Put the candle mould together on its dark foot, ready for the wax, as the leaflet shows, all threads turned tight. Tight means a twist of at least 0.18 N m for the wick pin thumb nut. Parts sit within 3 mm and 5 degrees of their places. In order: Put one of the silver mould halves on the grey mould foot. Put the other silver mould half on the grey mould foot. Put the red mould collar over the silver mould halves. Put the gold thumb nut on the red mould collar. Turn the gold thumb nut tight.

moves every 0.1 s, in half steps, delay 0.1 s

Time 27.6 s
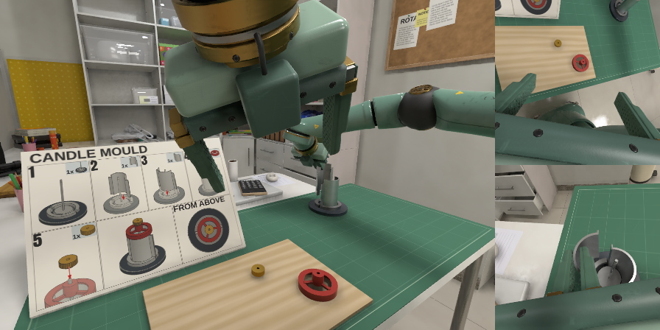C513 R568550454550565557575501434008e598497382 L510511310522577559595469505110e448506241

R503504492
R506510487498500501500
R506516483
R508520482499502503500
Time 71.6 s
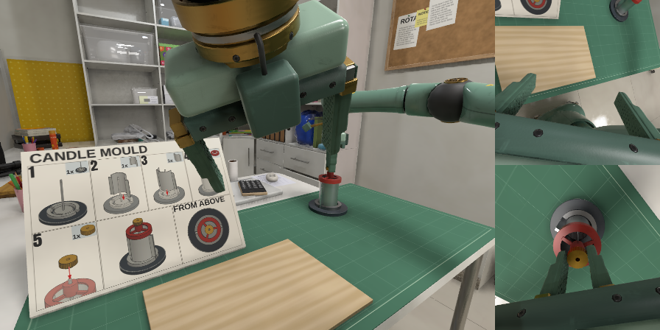C513 R572549443498600499518502598027e617493386 L510511310522577559595469505110e448506241

R500500496500616500500
R500500496500616500500
R499500496500616500500
R499500496500616500500
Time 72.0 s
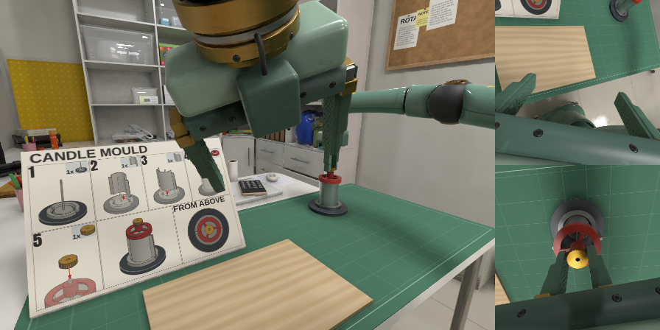C513 R573549443498600498585502553027e617494386 L510511310522577559595469505110e448506241

R498500494500614500500
R498500494500614500500
R498500494500616500500
R498502494500616500500
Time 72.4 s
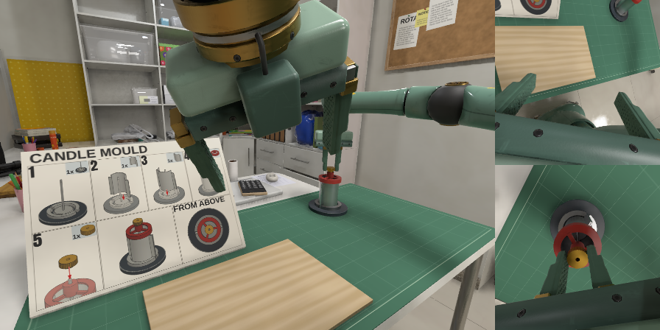C513 R573549443498600499599501483027e617495386 L511511310522577559595469505110e448506241

R498502494501614502500
R498502494501614502500
R496502495499616503500
R496502495499616503500
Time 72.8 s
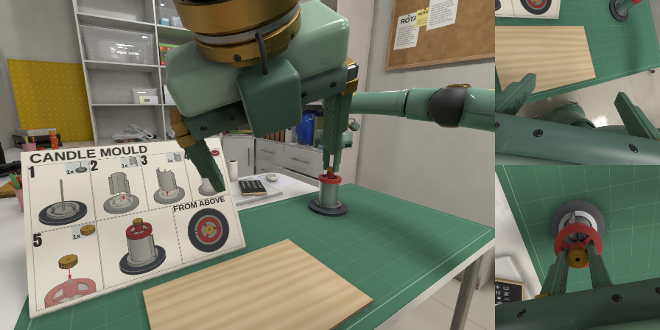C513 R573549443499600499545500411027e618496387 L511511310522577559595469505110e448506241

R496502495499616503500
R496502495499616503500
R496502495501614502500
R494502496500614500500
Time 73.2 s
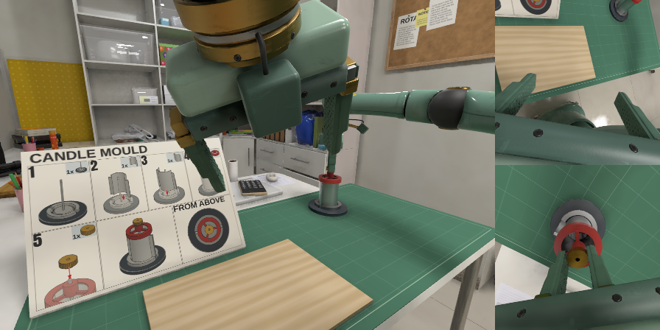C513 R573549443498600499464499407027e618497387 L511511310522577559595469505110e448506241

R497502497498614501500
R497502497499608503500
R497502497501570502500
hold
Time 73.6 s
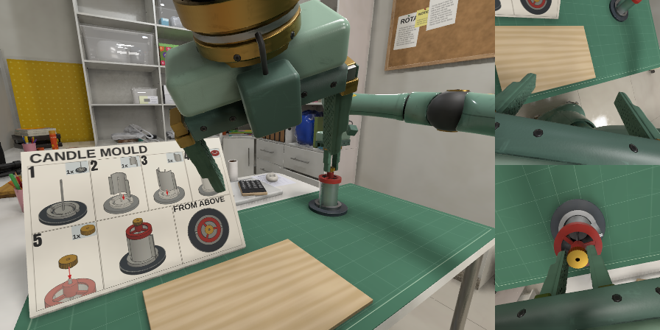C513 R573549443499600499409498459027e618499387 L511511310522577559595469505110e448506241

hold
hold
R500498500500500500500
hold
hold
hold
R500498500500500500500
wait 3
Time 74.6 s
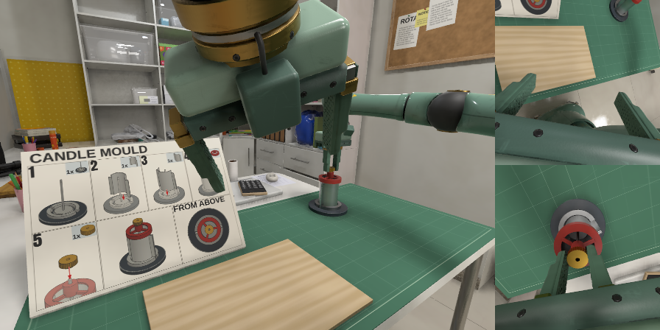C513 R573549443499600499407498464027e618499387 L510511310522577559595469505110e448506241

R497500499500450500510
R497500497500404500500
R497500497500384500500
R499500498500384500500
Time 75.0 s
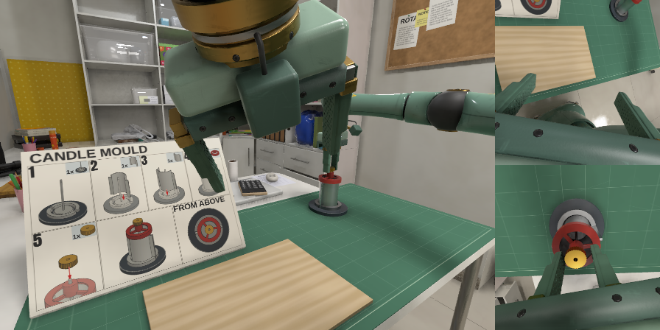C513 R572549443498600499423498436037e618499387 L510511310522577559595469505110e448506241

R500498500500384500500
R502498499499384498500
R502498499499384498500
R502498499500386500500
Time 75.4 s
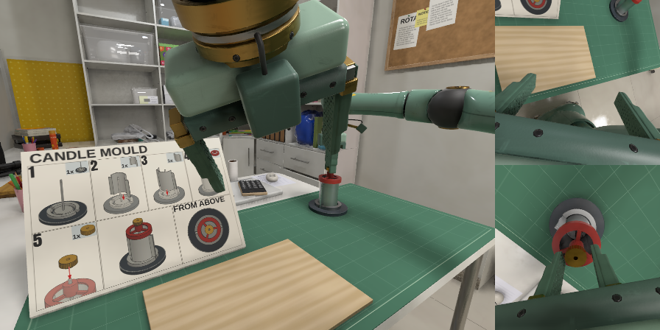C513 R572549443498600499507499400037e618497387 L510511310522577559595469505110e448506241

R500498500500384500500
R500498500500384500500
R500498500500384500500
R502498499500384500500
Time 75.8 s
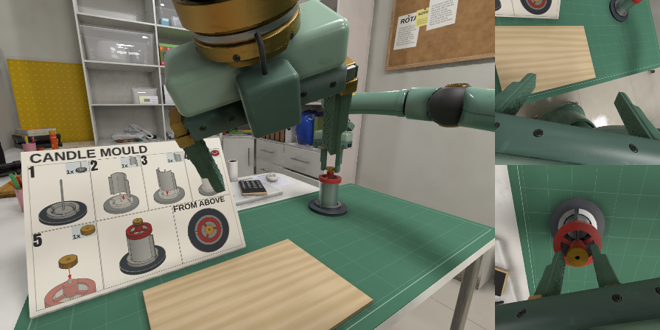C513 R572549443498600499572500430037e617496386 L510511310522577559595469505110e448506241

R502498499500384500500
R500498500500384500500
R499498498500384500500
R499498498500384500500
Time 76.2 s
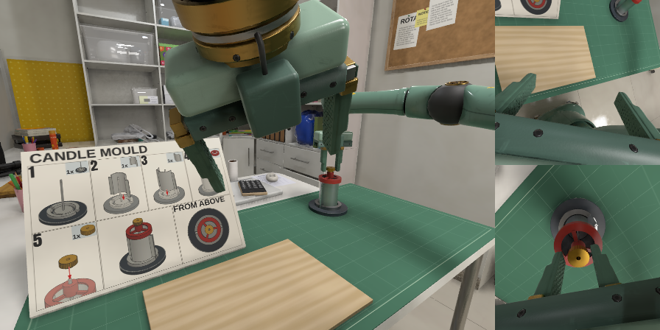C513 R572549443498600499599502517037e617495386 L510511310522577559595469505110e448506241

R502498499500384500500
R500498500500384500500
R500500500500386500500
R500498500500384500500
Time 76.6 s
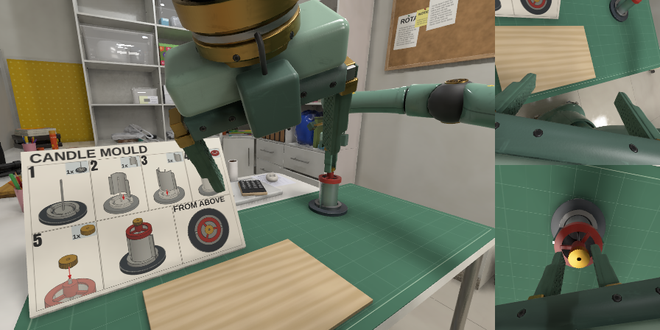C513 R572549443498600498554502584037e617494386 L510511310522577559595469505110e448506241

R502498499500384500500
R502498499500384500500
R502498499500384500500
R499498498500384500500
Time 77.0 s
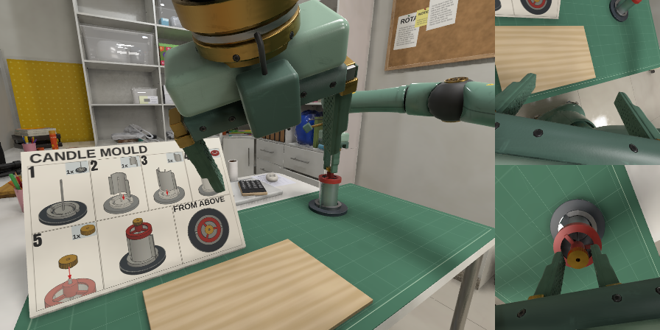C513 R572549443498600499474501596037e617493386 L510511310522577559595469505110e448506241

R499498498500384500500
R500498500500392500500
R502498499500430500500
hold
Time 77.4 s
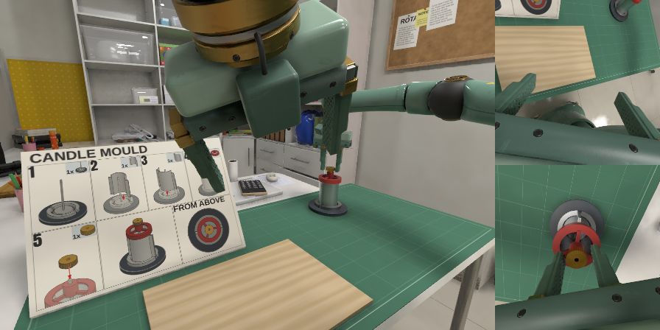C513 R572549443498600499413499550037e617492386 L510511310522577559595469505110e448506241

R502500499499496498500
hold
R499500498500500500500
hold
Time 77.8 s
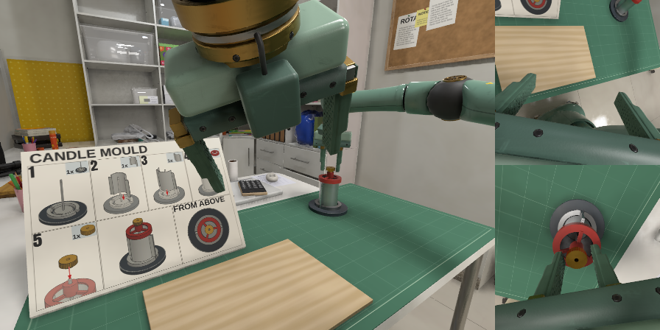C513 R572549443499600498411499545037e616492386 L510511310522577559595469505110e448506241

R502498499
R502498499500508500463
R500498500500546500500
R500498500500590500500
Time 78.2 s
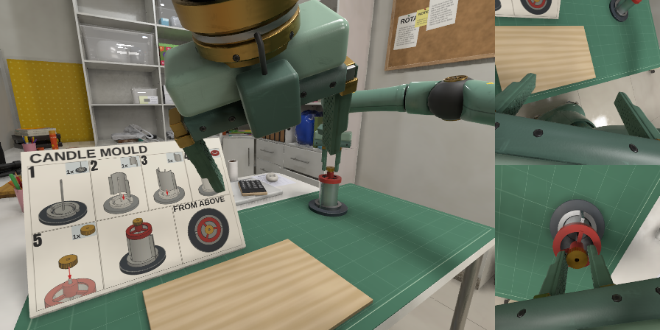C513 R572549443498600498413499550026e617492386 L510511310522577559595469505110e448506241

R500498500500612500500
R500498500500618500500
R499498498500618500500
R499498498500616500500
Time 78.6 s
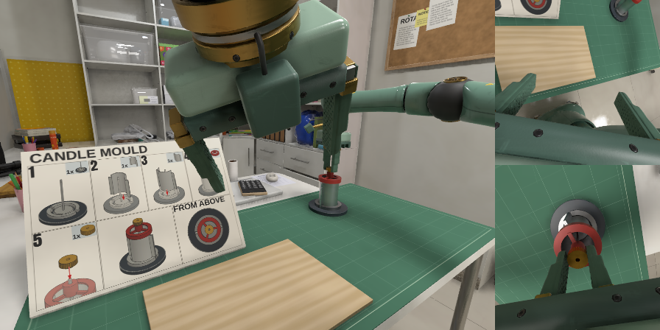C513 R572549443498600498474501597026e617493386 L510511310522577559595469505110e448506241

R499498498500616500500
R499500498502616499500
R499500496502616499500
R499500496500616500500
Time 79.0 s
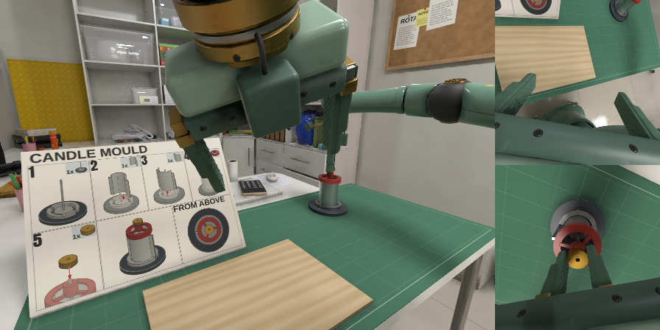C513 R572549443498600499554502584026e616494386 L511511310522577559595469505110e448506241

R499500496501616502500
R498500494500616500500
R498500494500614500500
R498500494500614500500
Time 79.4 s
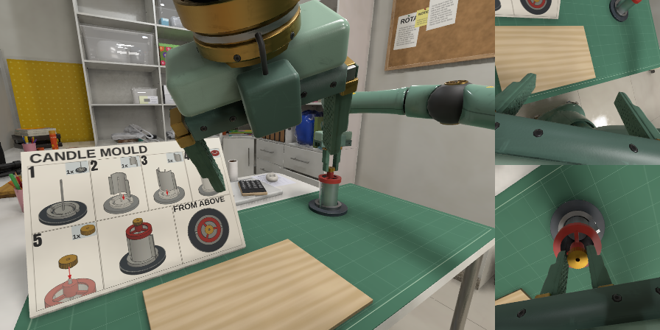C513 R573549443498600499599502515026e617494386 L511511310522577559595469505110e448506241

R496500495501616502500
R496500495501616502500
R496500495499616503500
R496500495499614503500
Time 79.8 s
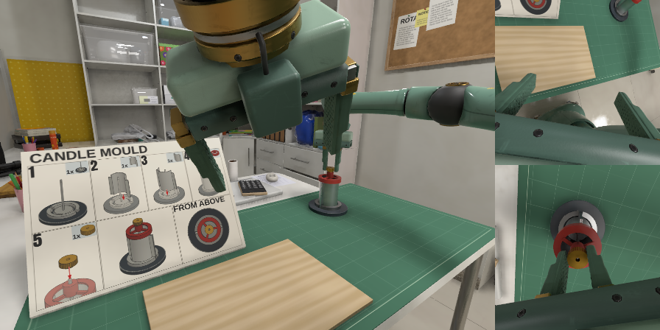C513 R573549443499600499584501445026e617495386 L511511310522577559595469505110e448506241

R494500496499616503500
R494500496501616502500
R492500497501614502500
R494500496501614502500
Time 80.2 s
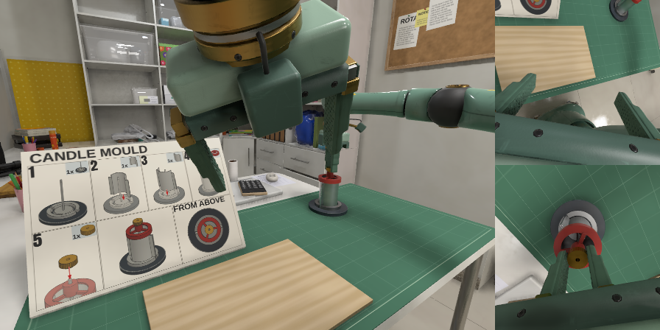C513 R573549443499600499505499400026e617496386 L511511310522577559595469505110e448506241

R493500498501616502500
R493500498501616502500
R493500498501614502500
R495502498501606502500
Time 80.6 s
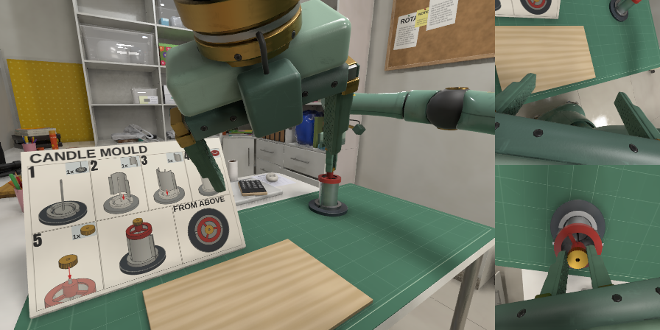C513 R573549443499600498429498429026e617498387 L511511310522577559595469505110e448506241

R496502500501568502500
R496500500501528502500
hold
hold
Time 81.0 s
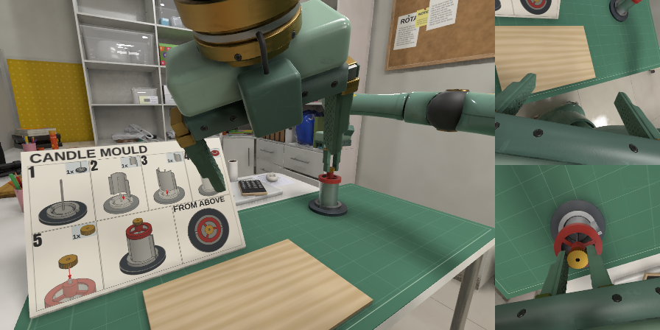C513 R573549443499600498407498464026e617499387 L511511310522577559595469505110e448506241

R500500500500500500500
hold
hold
hold
R500500500500500500500
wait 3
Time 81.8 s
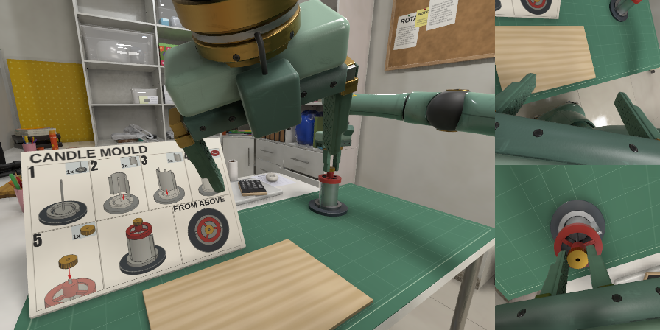C513 R573549443498600498406498465026e618499387 L510511310522577559595469505110e448506241

R500500500500500500500
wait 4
R497500499503448501511
R494500500503402501500
R496500500500382500500
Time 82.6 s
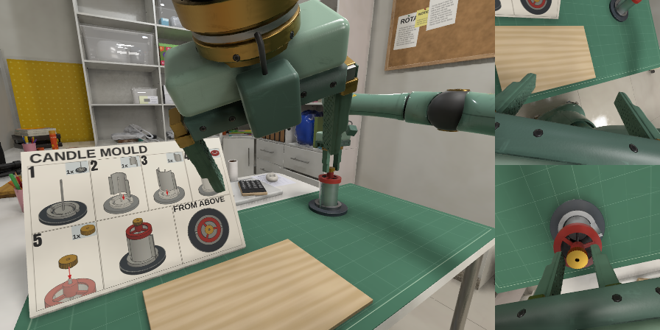C513 R573549443498600499417498445037e618499387 L510511310522577559595469505110e448506241

R497498499499382498500
R500496500500384500500
R500498500500384500500
R502498499500384500500
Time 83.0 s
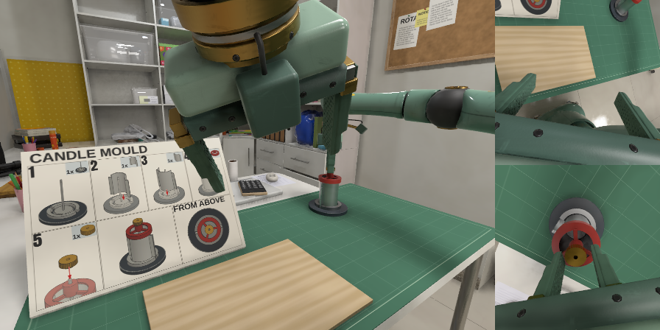C513 R572549443498600498486498401037e617497387 L510511310522577559595469505110e448506241

R501498497500384500500
R500498500500386500500
R500498500500384500500
R500498500500384500500
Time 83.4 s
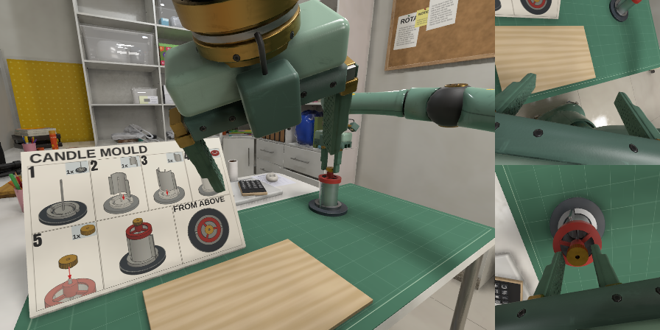C513 R572549443498600498555500417037e617496386 L510511310522577559595469505110e448506241

R502498499500384500500
R502498499500384500500
R500498500500384500500
R500498500500384500500
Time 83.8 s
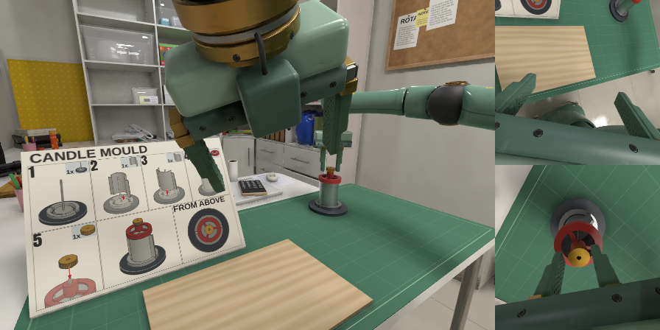C513 R572549443498600498600502496037e617495386 L510511310522577559595469505110e448506241

R500498500500384500500
R502498499500384500500
R502498499500384500500
R502498499500384500500
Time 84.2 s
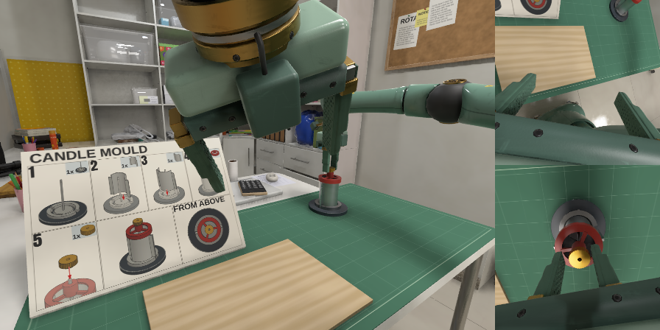C513 R572549443499600498570502571037e616494386 L510511310522577559595469505110e448506241

R500498500500384500500
R500498500500384500500
R500498500500384500500
R501498497500384500500
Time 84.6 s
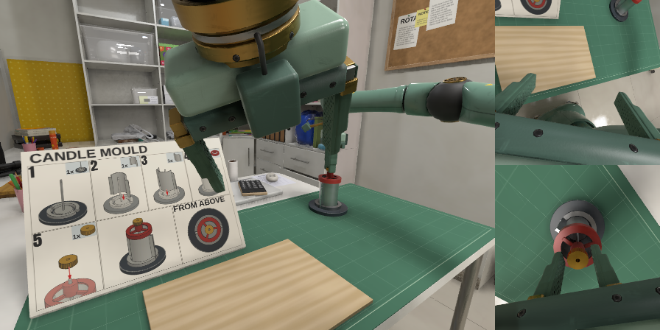C513 R572549443498600499494501600037e616493386 L510511310522577559595469505110e448506241

R501500497500386500500
R502500499500386500500
R500498500499392498500
R500498500499430498500
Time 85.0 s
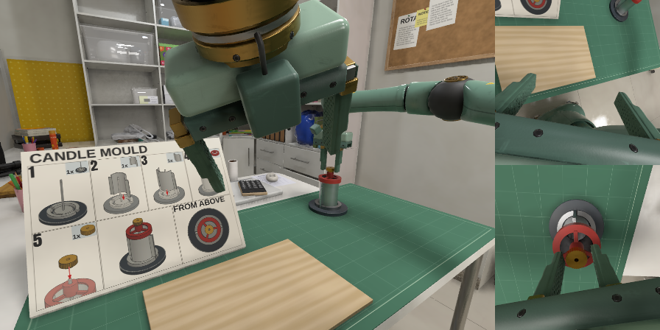C513 R572549443498600499423499563037e617492386 L510511310522577559595469505110e448506241

R499498498500472500500
hold
R502498499
R502498499500508500463
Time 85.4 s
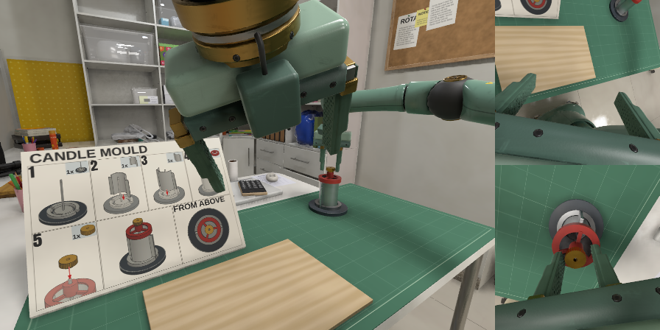C513 R572549443498600499411499545037e616492386 L511511310522577559595469505110e448506241

R500500500500548500500
R497500499500590500500
R498500501500612500500
R498500501501616502500
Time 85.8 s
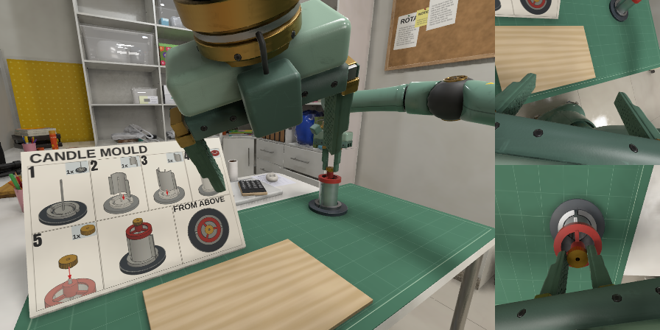C513 R572549443499600499429500571027e616492386 L511511310522577559595469505110e448506241

R497500499501618502500
R497500499501618502500
R497500499501618502500
R497500499501618502500
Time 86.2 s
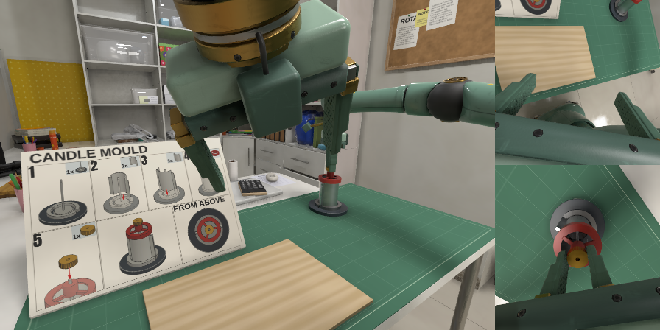C513 R572549443499600499515502599027e616493386 L511511310522577559595469505110e448506241

R497500499501618502500
R497500499501616502500
R495500498500618500500
R495500498500616500500
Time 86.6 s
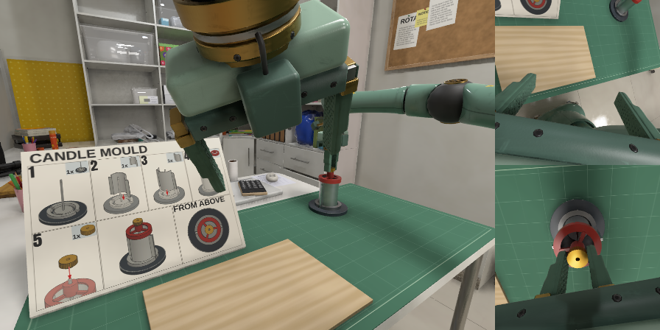C513 R573549443498600499583502555027e617494386 L511511310522577559595469505110e448506241

R495500498501616502500
R495500498501618502500
R495500498501618502500
R494500496501618502500
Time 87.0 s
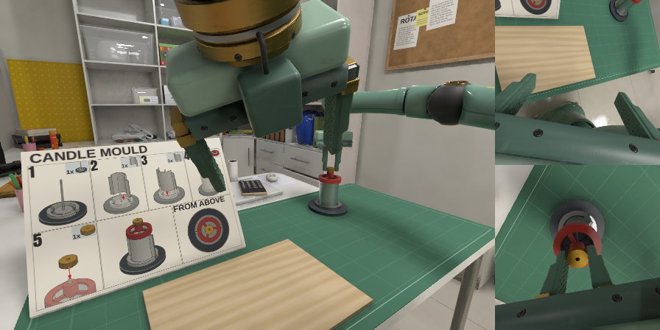C513 R573549443499600499597501475027e617495386 L511511310522577559595469505110e448506241

R495500498501616502500
R493500498499616503500
R493500498499618503500
R492500497501618502500
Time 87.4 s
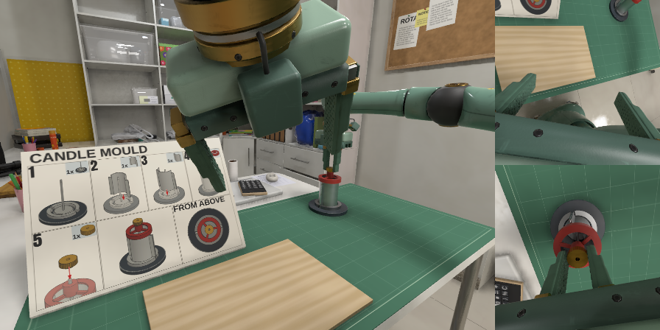C513 R573549443498600498546499411027e617496386 L511511310522577559595469505110e448506241

R495500498501618502500
R496500500501612502500
R496500500501586502500
R496500500501560502500
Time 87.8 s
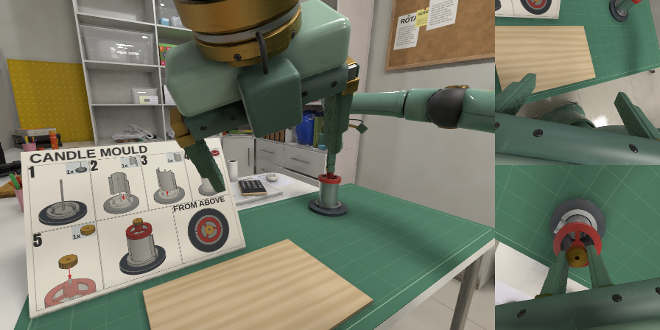C513 R573549443499600499470498405026e617497387 L511511310522577559595469505110e448506241

R500500500500474500500
hold
hold
hold
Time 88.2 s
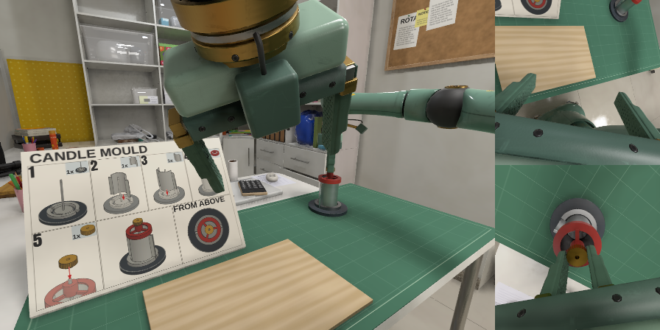C513 R572549443499600498475498403026e617497387 L510511310522577559595469505110e448506241

hold
R503500501500506500500
R503500501500512500500
hold
hold
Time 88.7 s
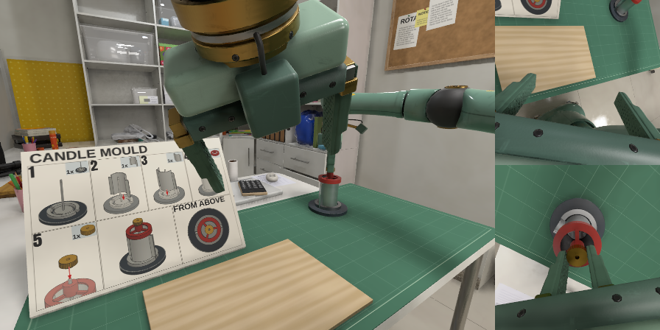C513 R572549443498600498472498404026e617497387 L510511310522577559595469505110e448506241

hold
R503498501502504499524
hold
R502500499500502500500
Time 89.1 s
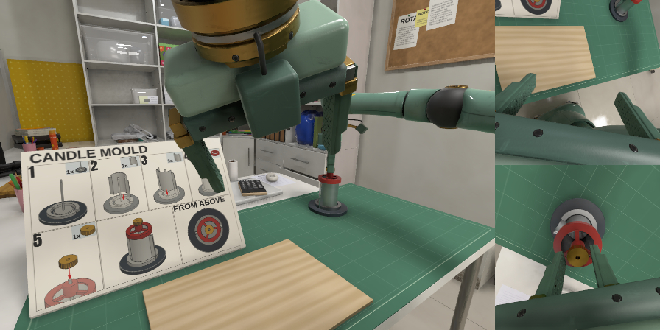C513 R573549443499600499470498405049e617497387 L510511310522577559595469505110e448506241

hold
R499494498
R500488500
R500474500
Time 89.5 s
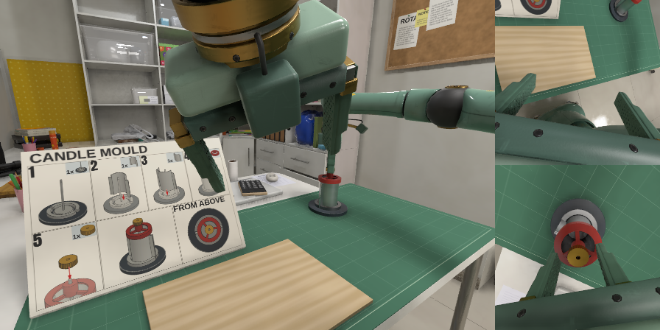C513 R573549443499600498470498405050e617497387 L510511310522577559595469505110e448506241

R501460497
R501446497
R501438497
R500436500
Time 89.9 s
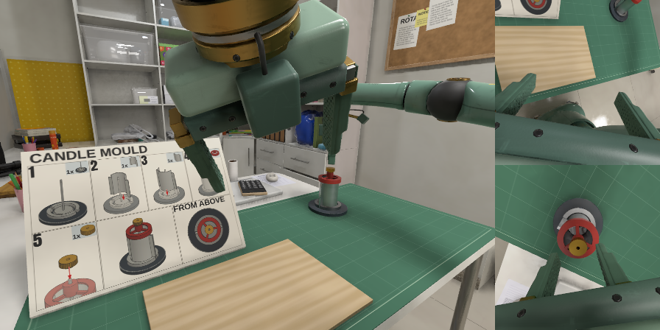C513 R572540443498600498470498405050e616493386 L511511310522577559595469505110e448506241

R500442500
R499452498
R501468497
R502482499
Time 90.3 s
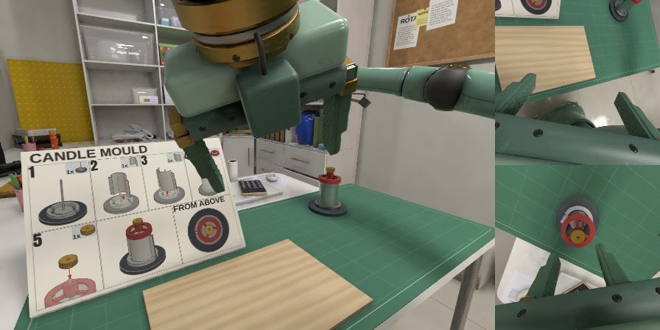C513 R572529443498600498470498405050e612487384 L510511310522577559595469505110e448506241

R502492499
hold
hold
hold
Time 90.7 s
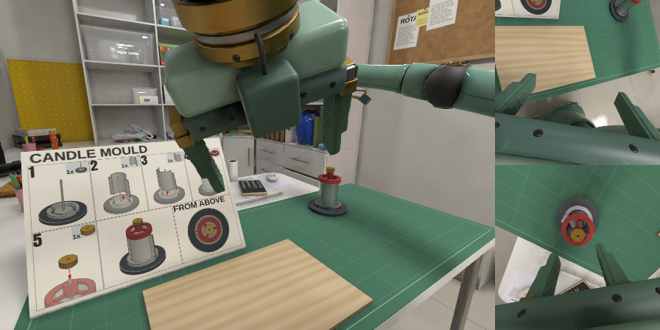C513 R572528443498600498470498405050e612486384 L510511310522577559595469505110e448506241

hold
hold
hold
hold
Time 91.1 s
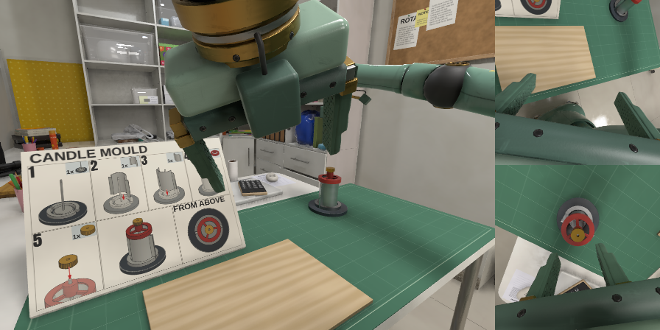C513 R572528443498600498470498405050e612486384 L510511310522577559595469505110e448506241

hold
hold
hold
hold
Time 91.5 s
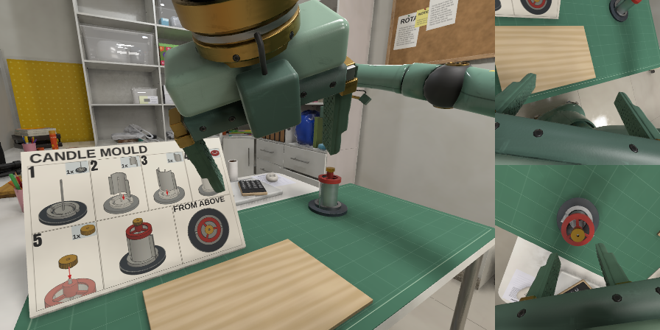C513 R572528443498600498470498405050e612486384 L510511310522577559595469505110e448506241

done
